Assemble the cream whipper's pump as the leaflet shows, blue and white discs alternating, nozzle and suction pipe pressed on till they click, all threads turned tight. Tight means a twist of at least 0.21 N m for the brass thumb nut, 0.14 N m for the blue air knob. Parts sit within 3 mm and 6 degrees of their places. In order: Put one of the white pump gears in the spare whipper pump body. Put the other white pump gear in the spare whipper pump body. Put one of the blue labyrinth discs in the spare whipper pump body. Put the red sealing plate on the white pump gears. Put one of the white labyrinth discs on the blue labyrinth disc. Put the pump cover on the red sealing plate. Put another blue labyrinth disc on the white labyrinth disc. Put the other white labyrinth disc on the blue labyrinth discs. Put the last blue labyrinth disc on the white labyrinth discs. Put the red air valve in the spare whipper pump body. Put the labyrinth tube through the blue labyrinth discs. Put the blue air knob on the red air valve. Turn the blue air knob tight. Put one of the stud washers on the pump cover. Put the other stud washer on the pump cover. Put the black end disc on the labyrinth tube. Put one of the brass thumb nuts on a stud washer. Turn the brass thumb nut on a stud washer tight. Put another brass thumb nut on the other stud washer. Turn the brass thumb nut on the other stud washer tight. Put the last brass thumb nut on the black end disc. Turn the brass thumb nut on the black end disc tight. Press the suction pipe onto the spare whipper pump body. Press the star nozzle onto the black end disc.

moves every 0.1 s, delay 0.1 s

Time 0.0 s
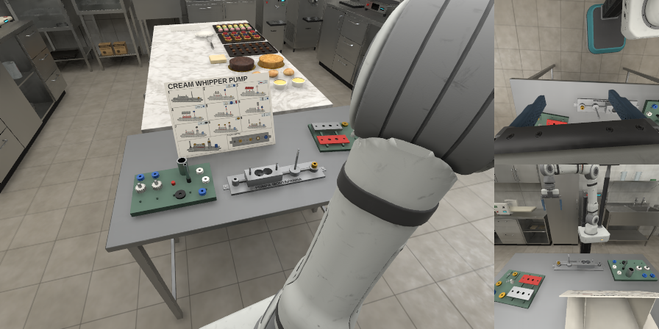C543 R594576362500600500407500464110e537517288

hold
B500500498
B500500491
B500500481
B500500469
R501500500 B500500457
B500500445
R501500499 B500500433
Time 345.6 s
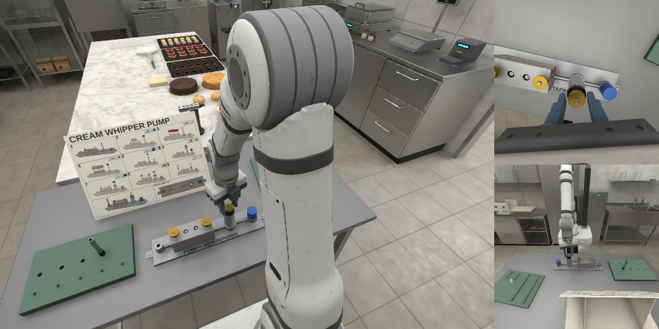C543 R490652362500600500577500564039e513521307

R500500500500458500500
R500500500500449500500
R500499500500444500500
R500499500500443500500
R500500499500443500500
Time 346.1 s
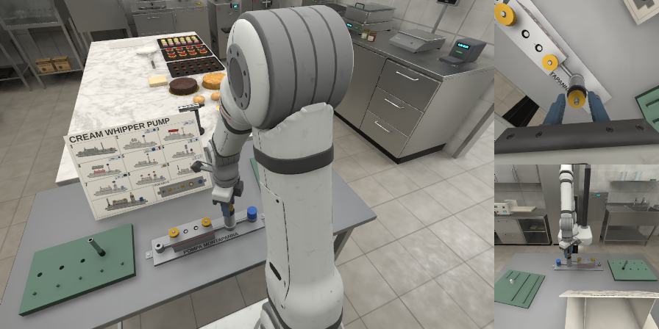C543 R490652362500600500505500600039e513521307

R500500500500443500500
R500500500500443500500
R500500500500443500500
R500500500500443500500
R500500500500443500500
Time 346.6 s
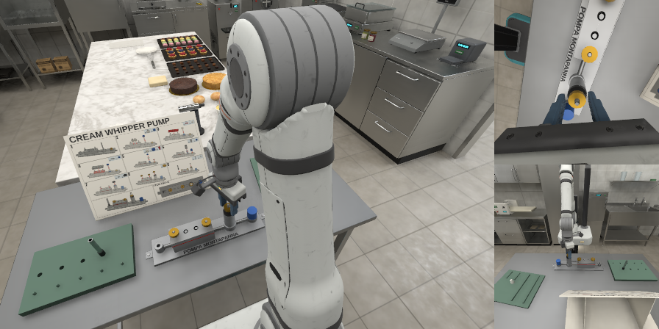C543 R490652362500600500417500556039e513521307

R500500500500443500500
R500500499500443500500
R500500500500444500500
R501500500500444499500
R501500500500443499500
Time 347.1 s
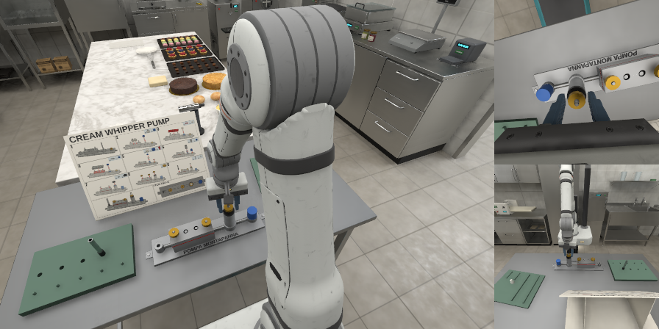C543 R490652362500600500409500459039e513521307

R500499500500443500500
R500499500500443500500
R500500500500443500500
R500500500500443500500
R500500500500443500500
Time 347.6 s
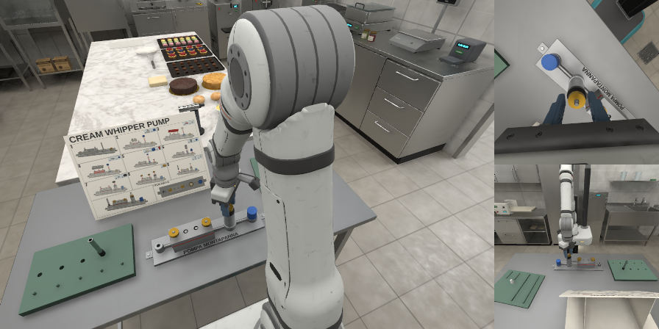C543 R490652362500600500487500401039e513521307

R500500500500443500500
R500500500500443500500
R500500500500443500500
R500500500500443500500
R500500500500443500500
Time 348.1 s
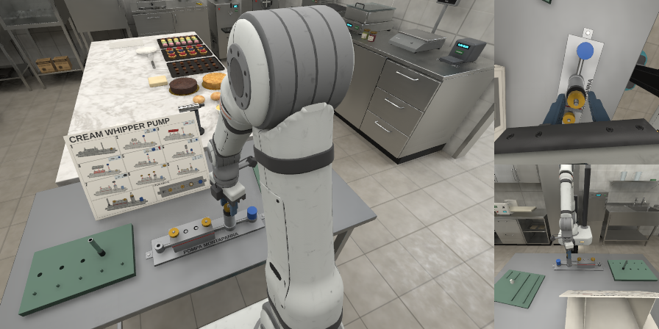C543 R490652362500600500578500437039e513521307

R500499500500445500500
R500499500500455500500
R500500500501467500485
R500500500500480500500
R500500500500490500500
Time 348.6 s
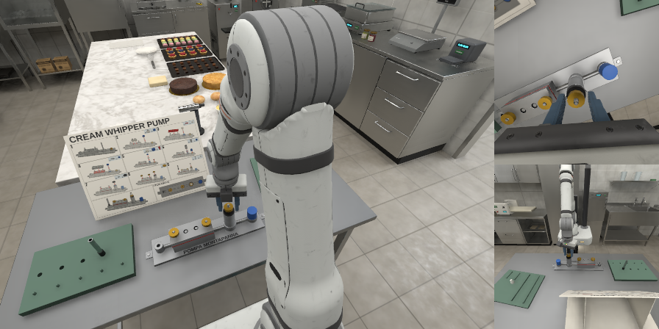C543 R490652362500600500599500512038e513521307

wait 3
R501500500500500500494
hold
hold
R501500500500514500500
R501500500500529500500
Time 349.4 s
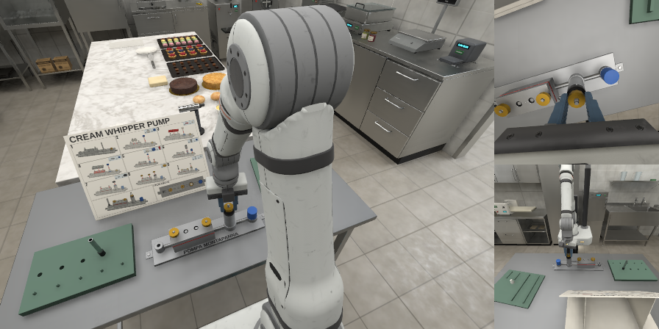C543 R490652362500600500599500516029e513521307

R501500500500543500500
R501500500500552500500
R501500500500557500500
R501500500500558500500
R501500500500558500500
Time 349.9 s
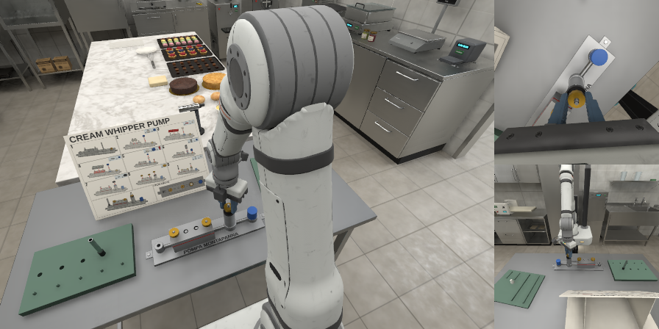C543 R490652362500600500578500437029e513521307

R501500500500558500500
R501500500500558500500
R501500499500558500500
R501500499500558500500
R501500499500558500500
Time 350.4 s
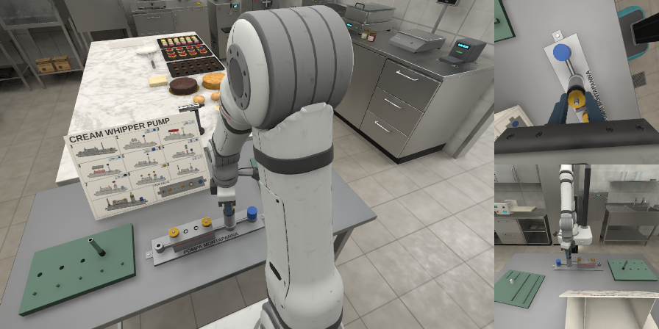C543 R489652362500600500487500401029e513521307

R501500499500558500500
R501500499500558500500
R501500499500558500500
R501500499500558500500
R501500499500558500500
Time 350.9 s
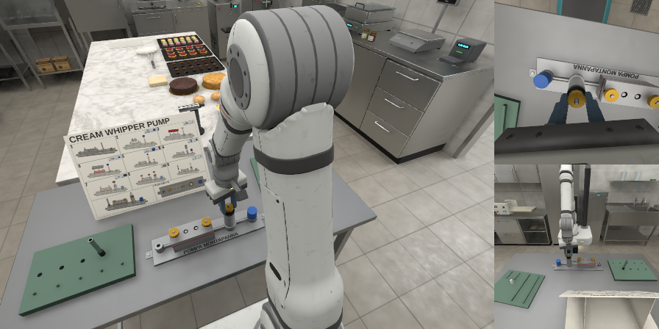C543 R489652362500600500408500460029e513521307

R501500499499558500500
R501500499499557500500
R501500499500557500500
R501500499500557500500
R501500499500557500500
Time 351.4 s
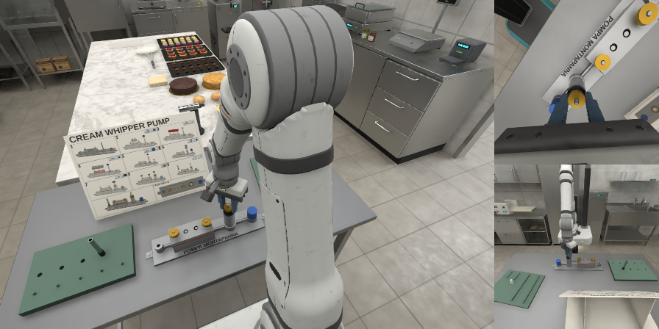C543 R490652362500600500418500557029e513521307

R500500499500557500500
R500500499500557500500
R500500499500557500500
R500500499500557500500
R500500499500557500500
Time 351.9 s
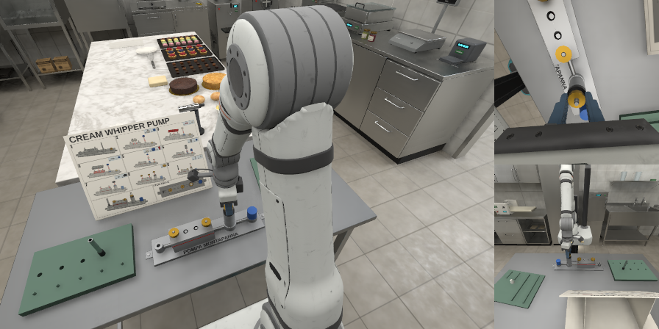C543 R490652362500600500506500600029e513521307

R500500499500555500500
R500500499500546500500
R500500500500534500510
R500500500500520500500
R500500500
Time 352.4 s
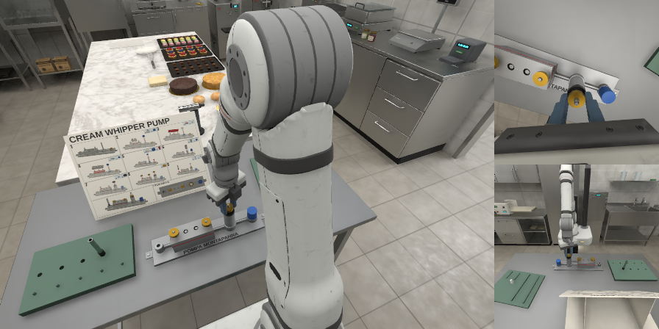C543 R490652362500600500576500565037e513521307

R500500500500490500500
R500500500500473500500
R500500500500458500500
R500500500500448500500
R500499500500444500500
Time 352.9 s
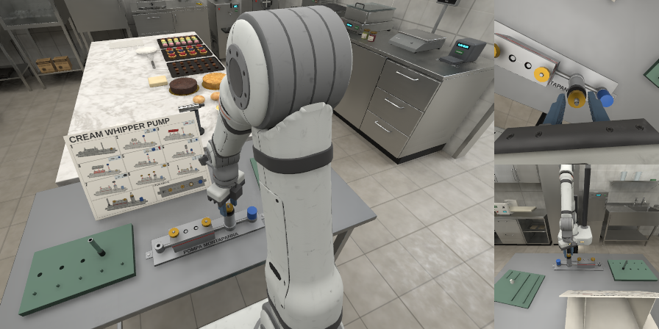C543 R490652362500600500544500590039e513521307

R500499500500443500500
R500500500500443500500
R500500500500443500500
R500500500500443500500
R501500500499443500500
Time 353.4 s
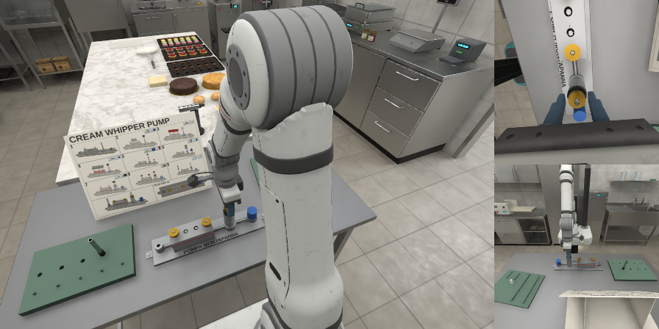C543 R490652362500600500446500584039e513521307

R501500499499443500500
R500500500500444500500
R500499500500444500500
R500499500500443500500
R500500500500443500500
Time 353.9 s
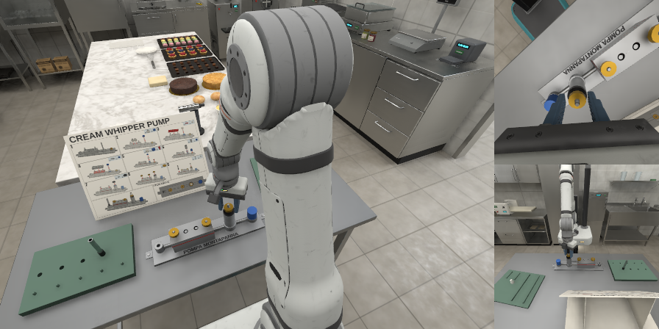C543 R490652362500600500400500499039e513521307

R500500500500443500500
R500500500500443500500
R500500500500443500500
R500500500500443500500
R500500500500443500500
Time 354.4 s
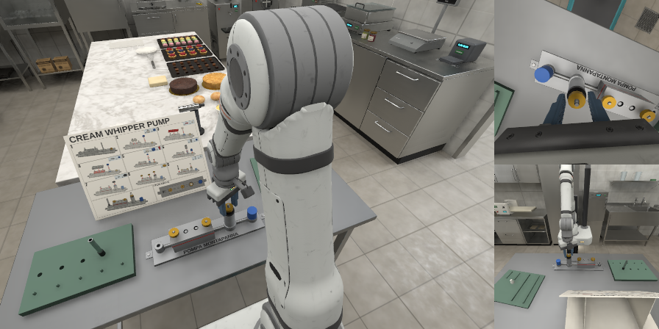C543 R490652362500600500449500414039e513521307

R500500500500443500500
R500500500500443500500
R500500500500443500500
R500499500500443500500
R500499500500443500500
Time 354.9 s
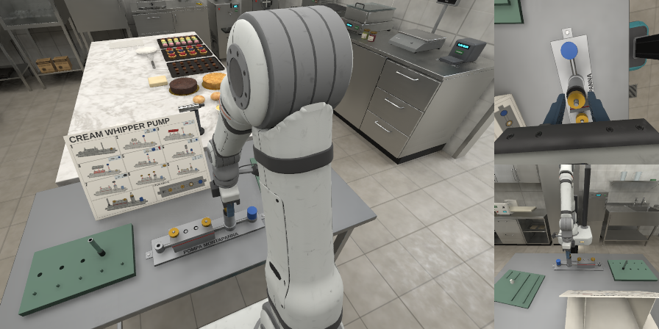C543 R490652362500600500547500412039e513521307

R500500500500443500500
R500500500500443500500
R500500500500445500500
R500500500500455500500
R500500500500467500485
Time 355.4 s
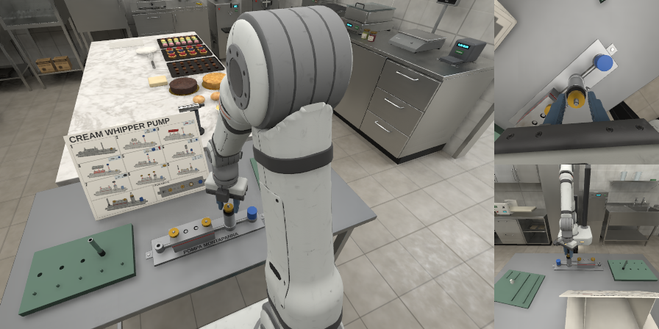C543 R490652362500600500600500491039e513521307

R500500500500480500500
R500500500500490501500
hold
hold
hold
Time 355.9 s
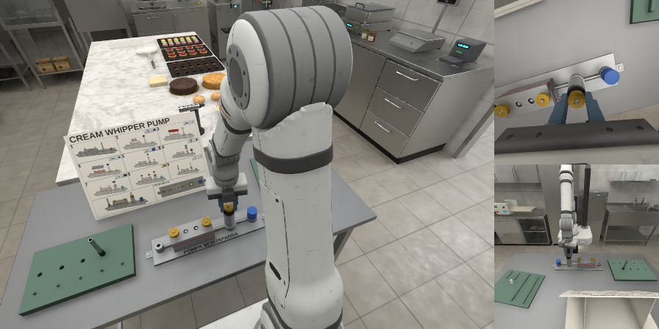C543 R490652362500600500599500517029e513521307

R501499499500500500493
R501499499500500500504
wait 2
R501499499500514500500
R501499499500529500500
R501500499500543500500
R501500499500552500500
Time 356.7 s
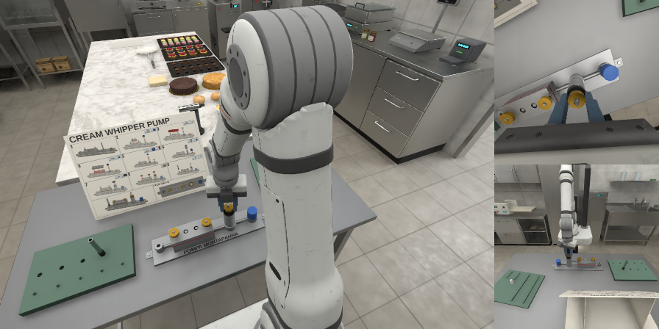C543 R490652362500600500600500491029e513521307

R501500499500557500500
R501500499500558500500
R501500499500558500500
R501500499500558500500
R501500499500558500500
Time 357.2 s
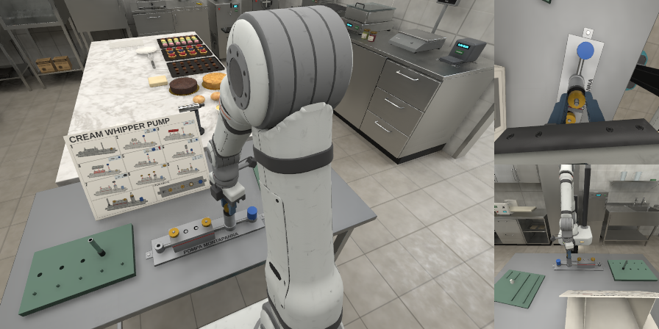C543 R490652362500600500546500411029e513521307

R501500499500558500500
R501500499500558500500
R501500499500555500500
R501500499500543500500
R501500499500529500500
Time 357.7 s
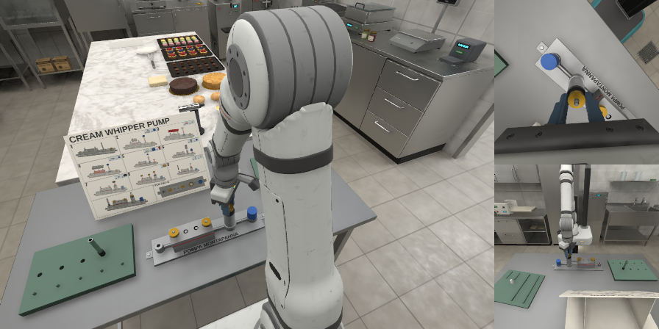C543 R490652362500600500451500413029e513521307

R501500499500522500500
R501499499500520500500
R501499499500519500500
R501499499500522500500
R501499499500535500500
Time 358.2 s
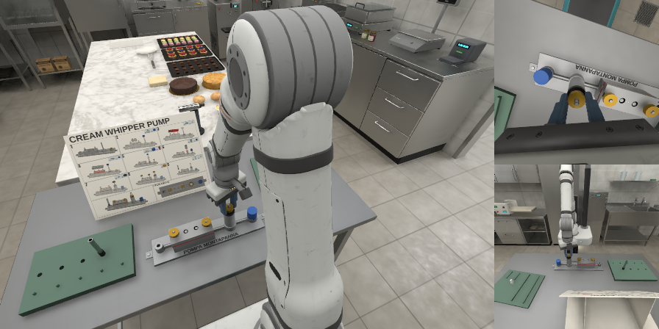C543 R490652362500600500423500437029e513521307

R501500499500549500500
R501500499500556500500
R501500499500557500500
R501500499500558500500
R501500499500558500500
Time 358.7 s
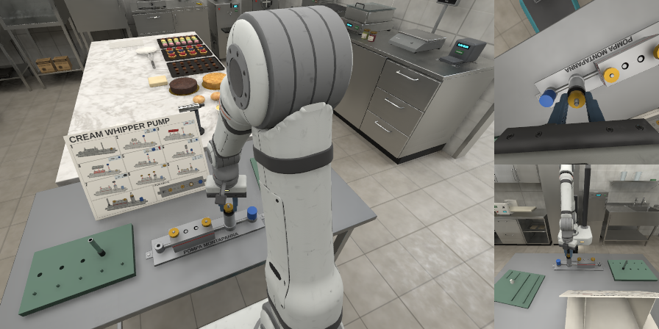C543 R490652362500600500402500520029e513521307

R501500499500558500500
R501500499500558500500
R501500499500558500500
R501500499500558500500
R501500499500558500500
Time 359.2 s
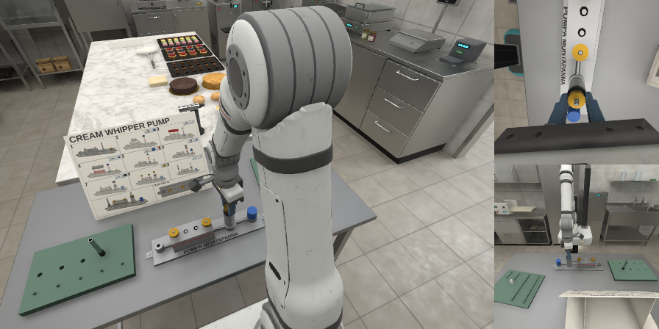C543 R490652362500600500466500594029e513521307

R501500499500557500500
R501500499500557500500
R501500499500556500500
R501500499500547500500
R501499499500535500510
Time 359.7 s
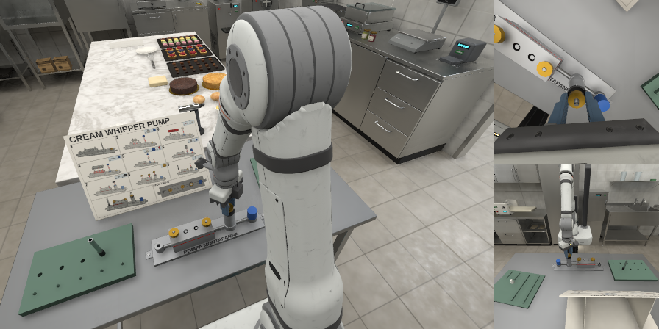C543 R490652362500600500560500580029e513521307

R501499499500521500500
R501499499500508500500
R500500500500490500500
R499500500500473500500
R500500500500458500500
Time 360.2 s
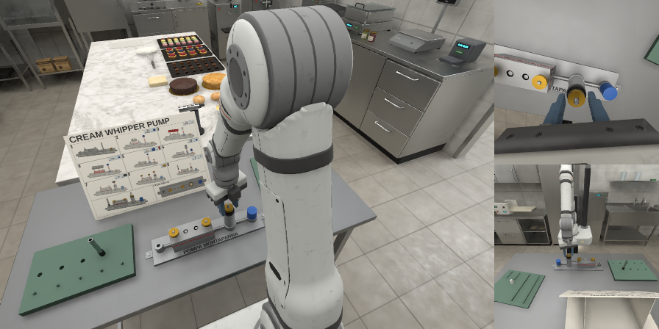C543 R490652362500600500571500571039e513521307

R500500500500449500500
R500500500500445500500
R500500500500443500500
R500500500500443500500
R500500500500443500500
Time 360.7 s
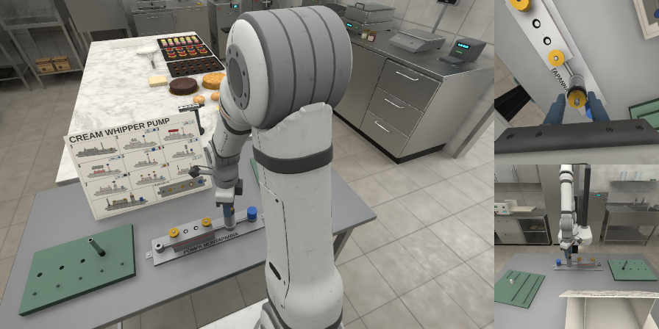C543 R490652362500600500485500599039e513521307

R500500500500443500500
R500500500500443500500
R500499500500443500500
R500499500500443500500
R500500500500443500500
